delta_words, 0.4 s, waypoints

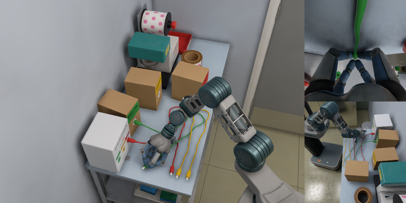R -90 1284 745, -57 67 -48, 10 -52 -85, 12, tips 0 -21 156, 21 0 156, 0 9 150, -9 0 151. Camera 2089, -4 75 66, 100 5 0

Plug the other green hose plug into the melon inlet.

R right 2 up 10 away 1 cw 1 close 12t500513494i479500489m500493496r507500495
